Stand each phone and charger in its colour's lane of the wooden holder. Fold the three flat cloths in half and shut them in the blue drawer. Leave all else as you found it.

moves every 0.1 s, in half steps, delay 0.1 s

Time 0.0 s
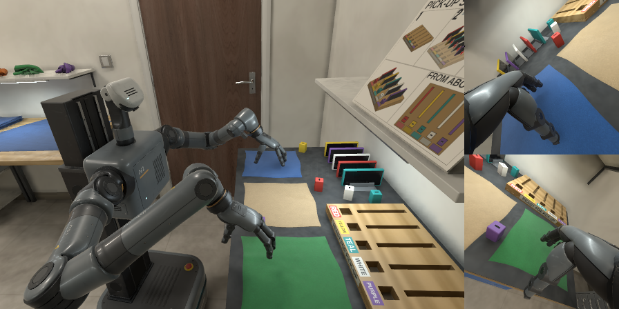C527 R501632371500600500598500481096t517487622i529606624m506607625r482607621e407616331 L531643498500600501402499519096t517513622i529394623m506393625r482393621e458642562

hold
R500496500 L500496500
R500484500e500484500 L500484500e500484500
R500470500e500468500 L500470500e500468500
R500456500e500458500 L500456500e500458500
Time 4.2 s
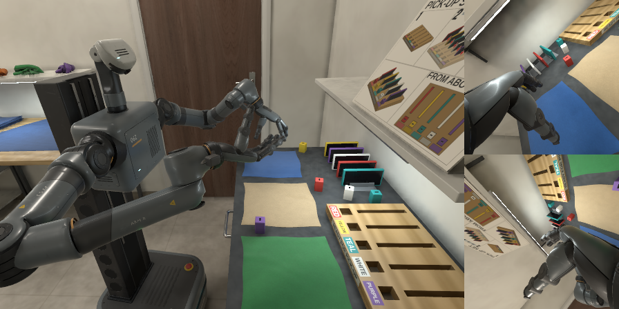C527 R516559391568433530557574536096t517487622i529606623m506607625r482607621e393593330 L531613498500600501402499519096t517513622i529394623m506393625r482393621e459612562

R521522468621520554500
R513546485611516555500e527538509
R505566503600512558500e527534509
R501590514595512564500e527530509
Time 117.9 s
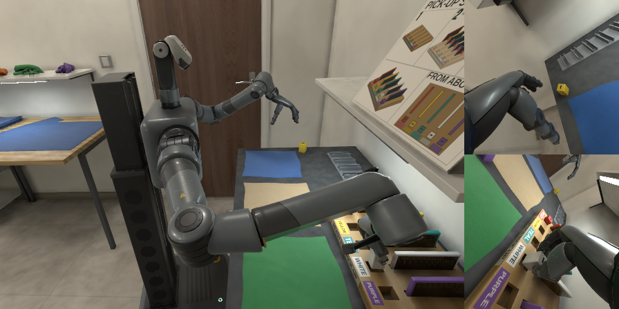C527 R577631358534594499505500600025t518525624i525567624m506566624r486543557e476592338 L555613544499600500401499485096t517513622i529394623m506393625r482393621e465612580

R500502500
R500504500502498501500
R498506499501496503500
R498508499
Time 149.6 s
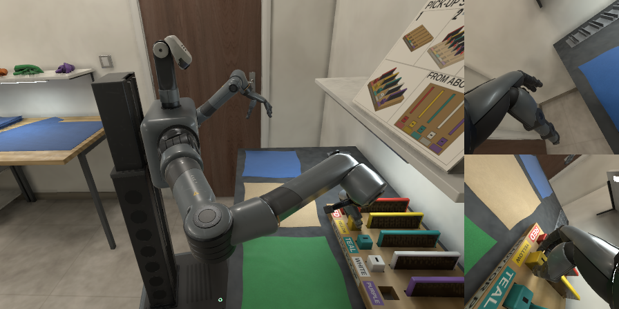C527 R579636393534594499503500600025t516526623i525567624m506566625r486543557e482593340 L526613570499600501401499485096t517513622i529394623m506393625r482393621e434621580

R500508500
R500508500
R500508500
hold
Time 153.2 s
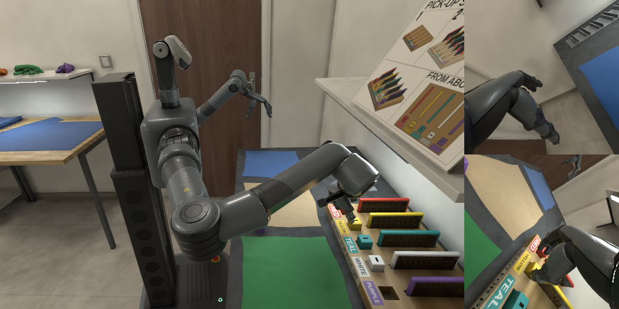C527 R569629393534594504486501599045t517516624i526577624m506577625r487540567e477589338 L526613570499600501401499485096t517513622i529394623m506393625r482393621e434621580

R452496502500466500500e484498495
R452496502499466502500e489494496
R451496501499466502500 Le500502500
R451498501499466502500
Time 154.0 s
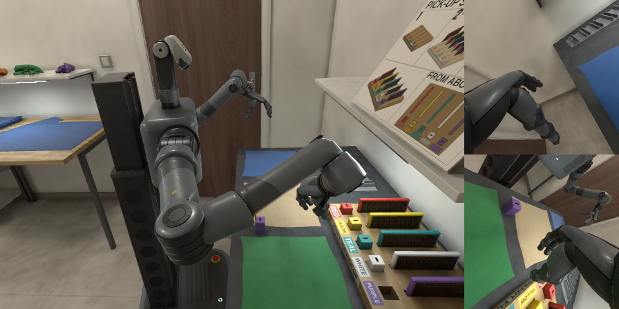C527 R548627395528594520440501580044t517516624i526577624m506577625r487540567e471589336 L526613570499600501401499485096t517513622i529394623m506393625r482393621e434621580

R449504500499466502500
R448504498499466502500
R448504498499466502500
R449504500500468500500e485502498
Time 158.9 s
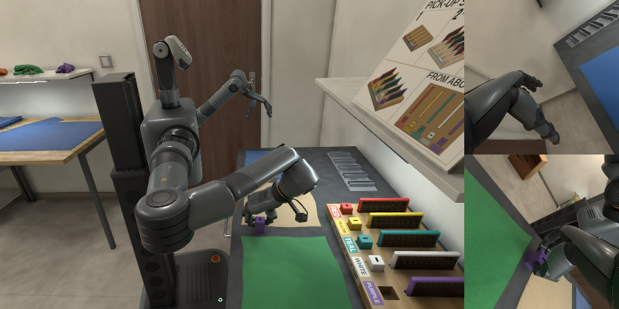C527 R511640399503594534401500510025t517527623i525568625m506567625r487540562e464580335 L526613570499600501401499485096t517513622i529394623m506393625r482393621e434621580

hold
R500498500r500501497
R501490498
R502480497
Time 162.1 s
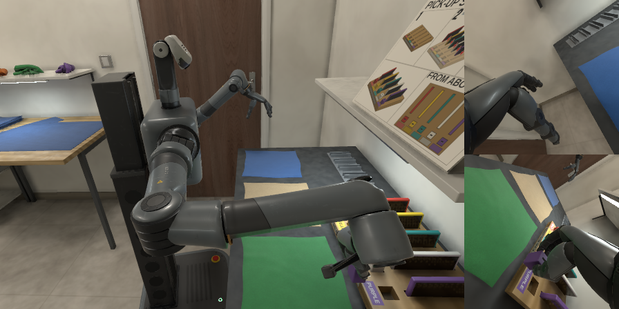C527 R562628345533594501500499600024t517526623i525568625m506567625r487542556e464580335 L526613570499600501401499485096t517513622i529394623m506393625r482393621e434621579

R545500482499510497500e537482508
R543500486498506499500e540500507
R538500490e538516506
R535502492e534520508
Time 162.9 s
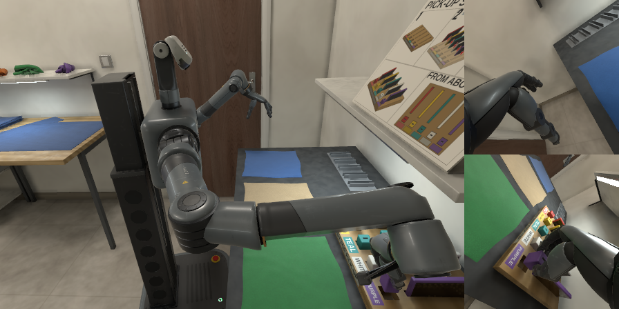C527 R576630341533594499505500600024t517526623i525568625m506567625r487542556e477583338 L526613570499600501401499485096t517513622i529394623m506393625r482393621e434621580

hold
hold
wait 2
R500500500
R501502498500498500500
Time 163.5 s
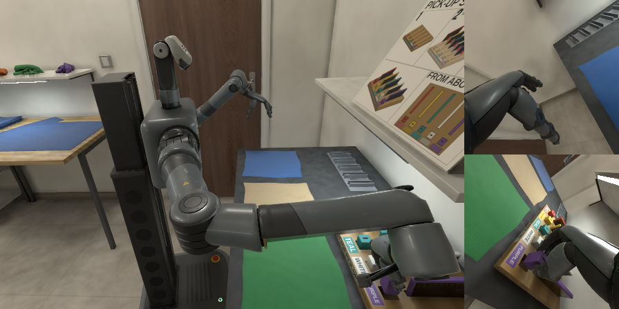C527 R576631341533594498505500600024t517526623i525568625m506567625r487542556e478584338 L526613570499600501401499485096t517513622i529394623m506393625r482393621e434621580

R501506498
R499506497499498502500
R499506497499498502500
R501506498
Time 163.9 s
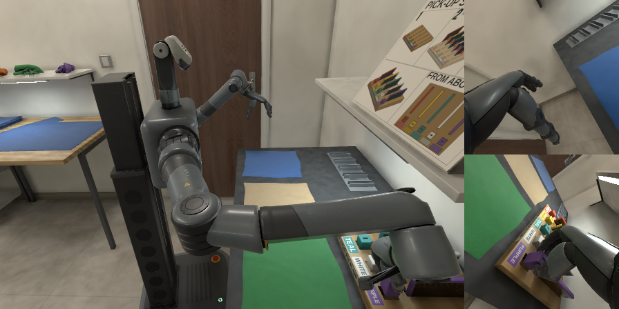C527 R576632340532595498503501600024t517526623i525568625m506567625r487542556e479585338 L526613570499600501401499485096t517513622i529394623m506393625r482393621e434621580

R500508500500498500500
R500510500
R500510500
R500510500
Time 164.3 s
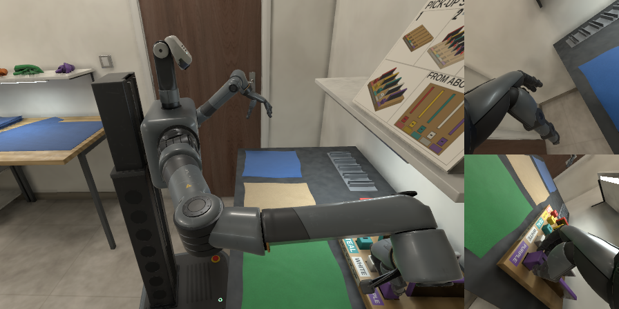C527 R576634340532595499502500600024t517526623i525568625m506567625r487542556e479587338 L526613570499600501401499485096t517513622i529394623m506393625r482393621e434621580

R498510499
R498510499
R500510500
R500510500
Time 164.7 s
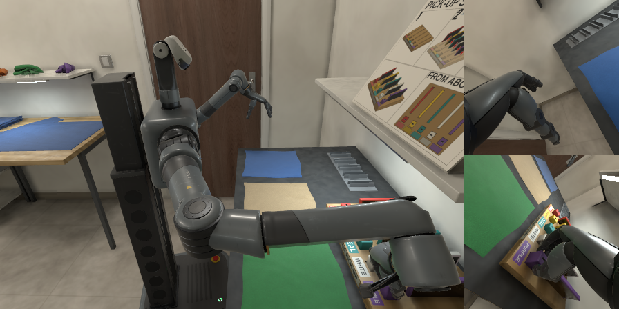C527 R576636340532595499502501600024t517526623i525568625m506567625r487542556e479588338 L526613570499600501401499485096t517513622i529394623m506393625r482393621e434621580

R500508500
R500508500
R500508500
R500508500
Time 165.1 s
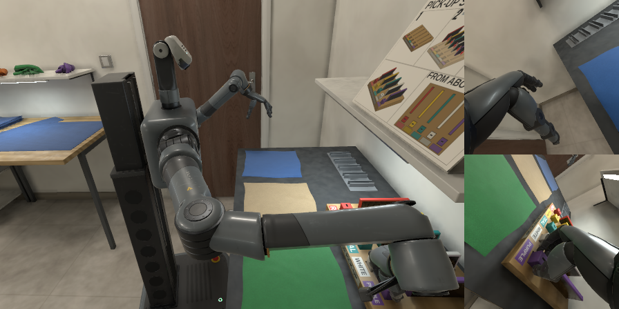C527 R576638340532595499502501600024t517526623i525568625m506567625r487542556e479589339 L526613570499600501401499485096t517513622i529394623m506393625r482393621e434621580

hold
R500500500
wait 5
Rt502517496i499491498m500490497r500501500
Rt501508498i500496499m500496498
Rt500499500i500501500m500501500r500499500
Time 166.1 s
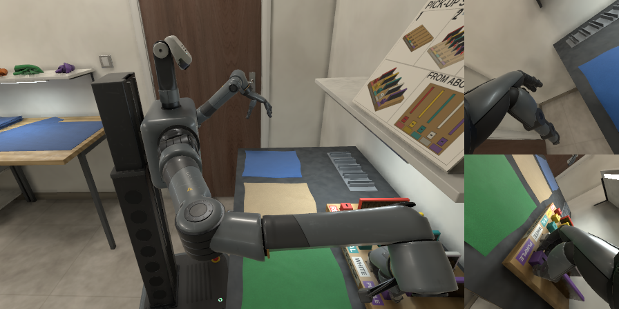C527 R576639340532595499502500600025t517526624i525568624m506567625r486543556e479589339 L526613570499600501401499485096t517513622i529394623m506393625r482393621e434621580

Rr500499500
Rt500499500i500502500m500502500
Rt500499500i500503500m500502500
Rt500497500i500505500m500504500
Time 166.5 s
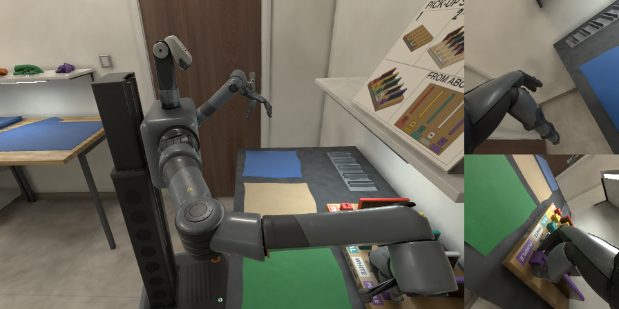C527 R576639340532595499502500600029t517524624i526569624m506569625r487542556e479589339 L526613570499600501401499485096t517513622i529394623m506393625r482393621e434621580

Rt500492500i501510500m500509500r500499504
Rt500493500i501511500r500499505
Ri501510500m500505500r500499505
Ri501507500r500499506
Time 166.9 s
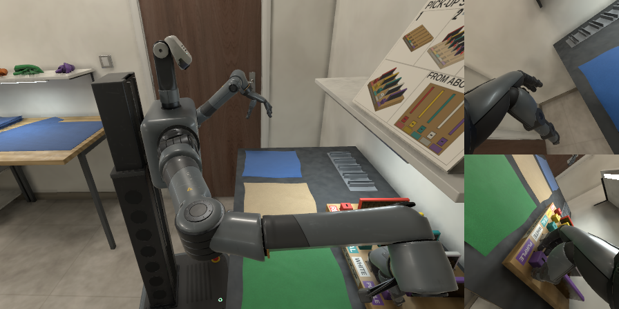C527 R576638340532595499502500600044t517517624i526579624m506577625r487541560e479589339 L526613570499600501401499485096t517513622i529394623m506393625r482393621e434621580

Rr500500505
Rr500500504
Ri500500501r500500502
Ri500499501
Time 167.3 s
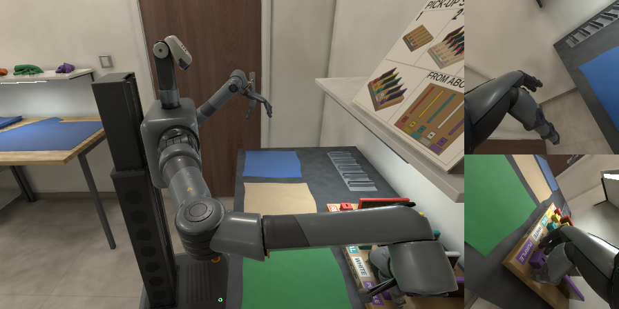C527 R576638340532595499502500600048t517516624i527583625m506577625r487540566e479589339 L526613570499600501401499485096t517513622i529394623m506393625r482393621e434621580

Ri500498501
Ri500497500
Rt500501500i500501500m500499500
R498494499t500505500i500495500m500495500
R493484500i499490500
R489468503i499489500m500495500
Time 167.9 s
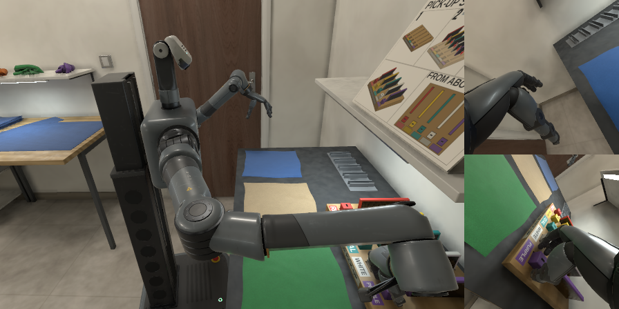C527 R576637340532595499502500600040t517519624i526578625m506574625r487540566e479588338 L526613570499600501401499485096t517513622i529394623m506393625r482393621e434621580

R484456504500502500500t500504500i499494500m500497500
R481458517499510502500i500498499
R479472532501522503500t500499500i500499500
R480486546502530504500t500501500
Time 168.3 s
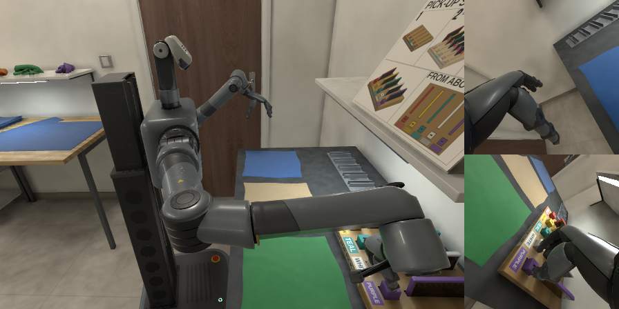C527 R572630342532595497508501600032t517522624i526571625m506571625r487540566e474582337 L526613570499600501401499485096t517513622i529394623m506393625r482393621e434621580

R482492554503532506500i500499500e456468496
R481492556503532506500e456500493
R479492552504534505500e454512492
R480492551502534504500
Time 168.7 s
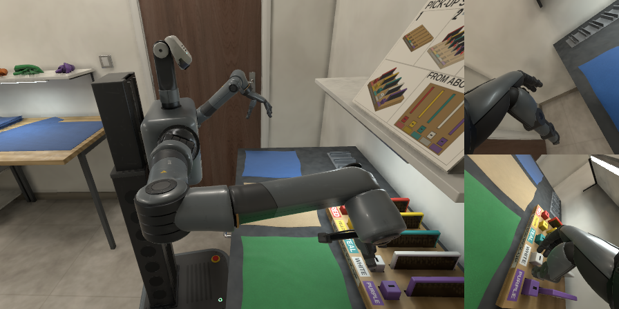C527 R568627355526596490535500594031t517523624i526570625m506571625r487540566e462576335 L526613571499600501401499485096t517513622i529394623m506393625r482393621e434621580

R482492552501534505500
R487492550504534505500
R491494548507534504500
R493498544507534504500
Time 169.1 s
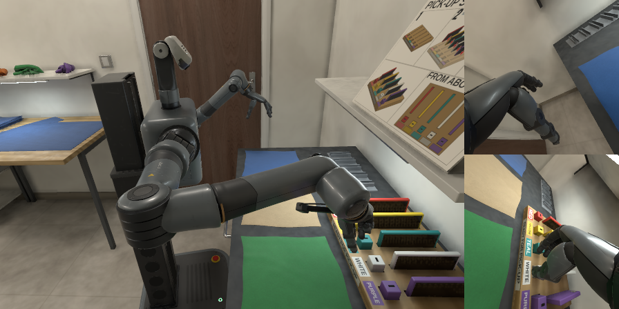C527 R564626365520597487557500582031t517523624i526570625m506571625r487540566e456577335 L526613571499600501401499485096t517513622i529394623m506393625r482393621e434621580

R496500544507534504500
R500500544507532504500
R503500543509532505500
R501500542510534503500
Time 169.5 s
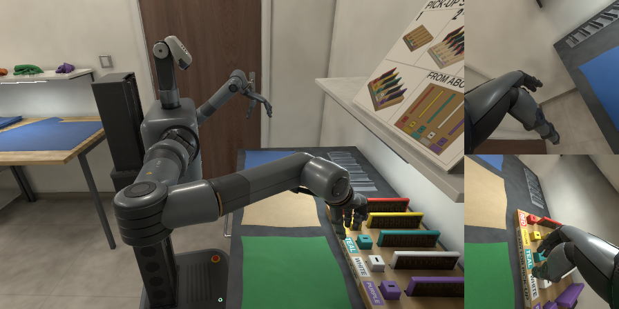C527 R564626375513598487575498566031t517523624i526570625m506571625r487540566e456574335 L526613570499600501401499485096t517513622i529394623m506393625r482393621e434621580

R501500542510534503500
R501500542508534502500
R501500542507534504500
R501502542509534505500
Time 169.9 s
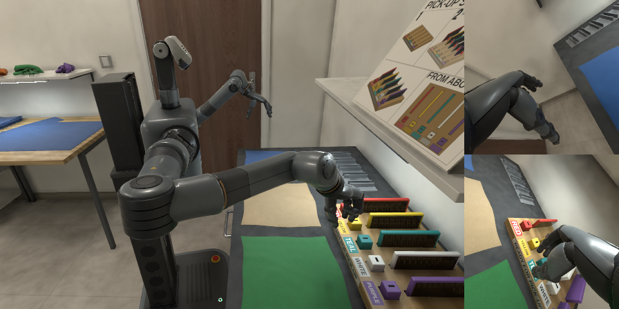C527 R564626384508599490590497544031t517523624i526570625m506571625r487540566e459571336 L526613570499600501401499485096t517513622i529394623m506393625r482393621e434621580

R502500540510532503500
R502500540508532502500
R501500542507534504500
R500500539507534504500
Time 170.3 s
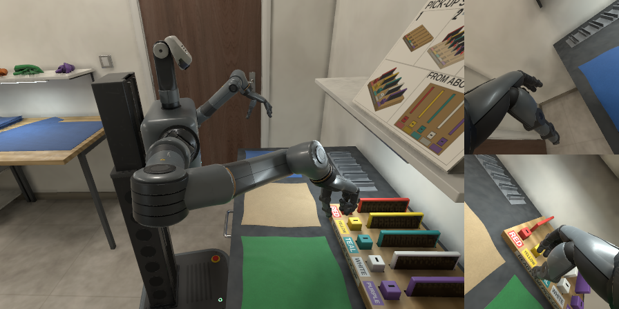C527 R564626393504600494598498521031t517523624i526570625m506571625r487540566e465566338 L526613570499600501401499485096t517513622i529394623m506393625r482393621e434622580

R501500538508530502500
R501500531508526502500
R501500526505522503500
R500500521505516503500
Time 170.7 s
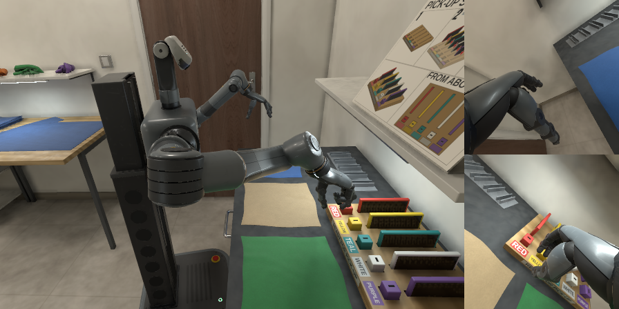C527 R564626400501600498600499501031t517523624i526570625m506571625r487540566e472560341 L526613570499600501401499485096t517513622i529394623m506393625r482393621e434622580

R500500516503512502500
R500500507502508501500
R501500503
hold
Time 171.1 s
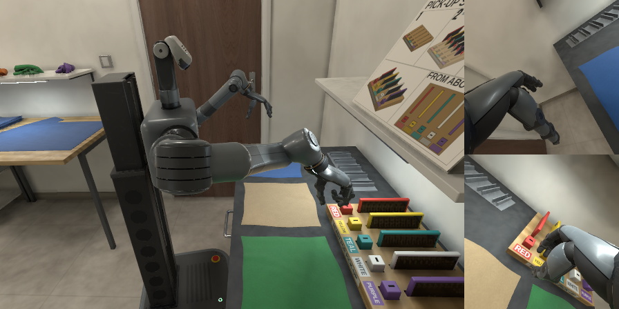C527 R565626402500600500600500495031t517523624i526570625m506571625r487540566e474557343 L526613570499600501401499485096t517513622i529394623m506393625r482393621e434622580

hold
hold
B496500498
B486500494
B473500490
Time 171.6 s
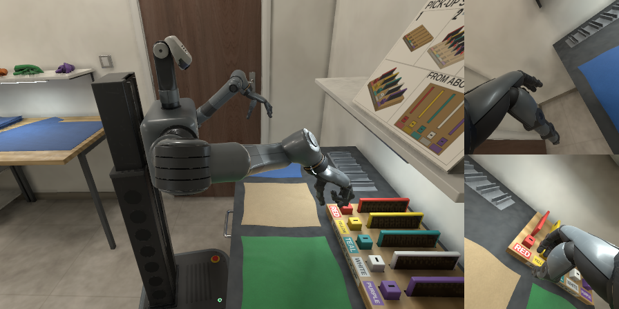C527 R562626400499600499600501493031t517523624i526570625m506571625r487540566e470557342 L526614569499600500401499486096t517513622i529394623m506393625r482393621e434622579

B461500490
B451500490
B444500485
B439500481
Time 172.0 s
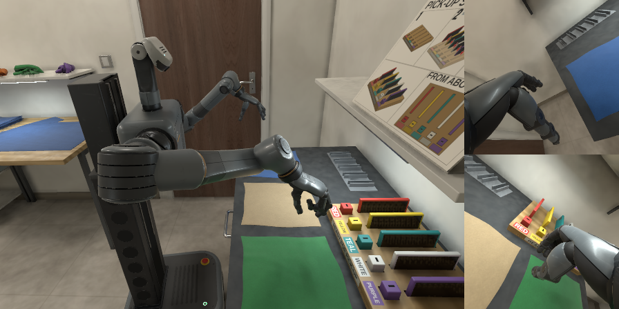C527 R538626390500600500599500488031t517523624i526570625m506571625r487540566e443557338 L511613561499600501400499492096t517513622i529394623m506393625r482393621e421621577

B436500479
R497498498 B436500477
L500500500 B438500477
B443500478
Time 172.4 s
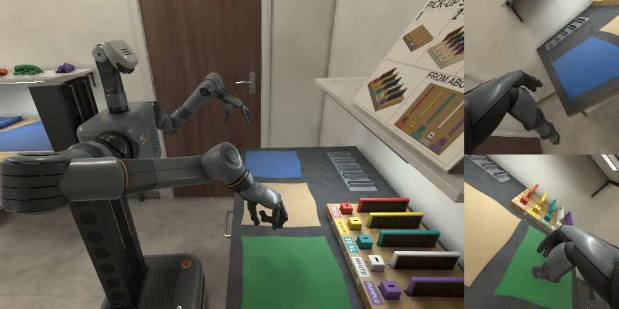C527 R505626379500600500598500481031t517523624i526570625m506571625r487540566e407558334 L491613552499600501400499499096t517513622i529394623m506393625r482393621e401622574

B453500481
B462499484
L504502500 B473499488
B485499493
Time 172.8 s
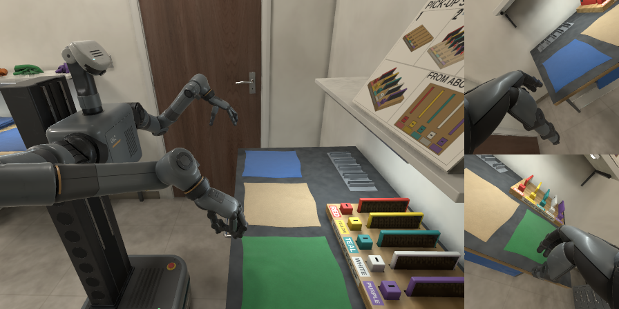C527 R486625375500600500597500477031t517523624i526570625m506571625r487540566e388558333 L478613547500600501400500503096t517513622i529394623m506393625r482393621e392621573

R503502502
hold
hold
hold
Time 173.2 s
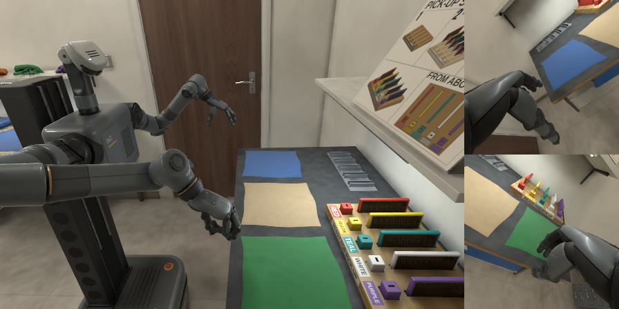C527 R484626374500600500597500476031t517523624i526570625m506571625r487540566e383557333 L478613547499600501400499504096t517513622i529394623m506393625r482393621e389622573

hold
hold
hold
hold
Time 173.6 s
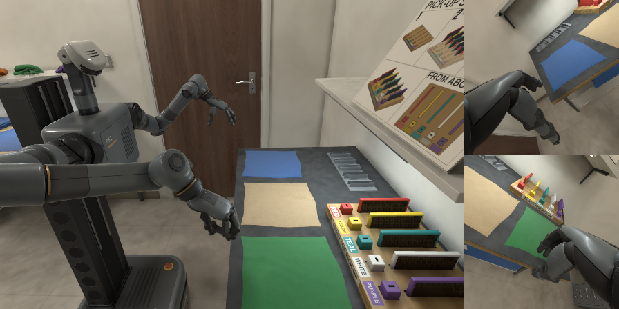C527 R483626374500600500597500476031t517523624i526570625m506571625r487540566e383557333 L477613546499600501400499504096t517513622i529394623m506393625r482393621e389621573

hold
hold
R500496500 L500496500 B500500500
R500486500e500484500 L500484500e500484500
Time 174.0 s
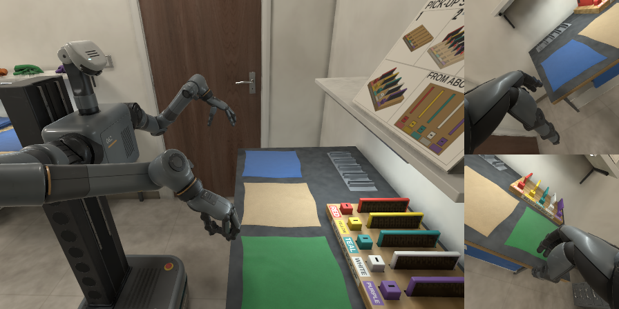C527 R483625374500600500597500476031t517523624i526570625m506571625r487540566e383557333 L477613546499600501400499504096t517513622i529394623m506393625r482393621e389621573

R500470500e500468500 L500470500e498468499
R500454500e500456500 L500456500e500456500
R498446499e498456499 L498446499e506452501
R500446500e498456499 L500446500e503452502
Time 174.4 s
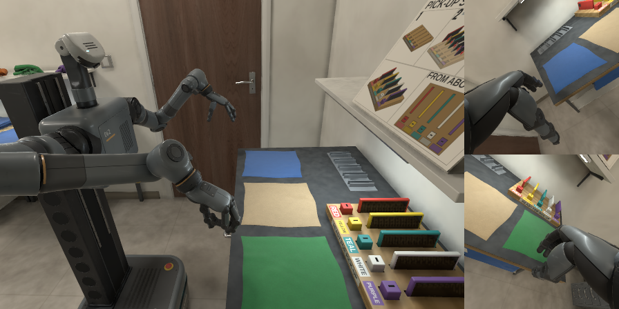C527 R483616374500600500597500476031t517523624i526570625m506571625r487540566e382550333 L477604546499600501400499504096t517513622i529394623m506393625r482393621e390613573

R500454500e500456500 L500454500e502454501
R500458500e500456500 L500458500e500458500
R500456500e500458500 L500458500e500458500
R500460500e500458500 L500458500e500458500
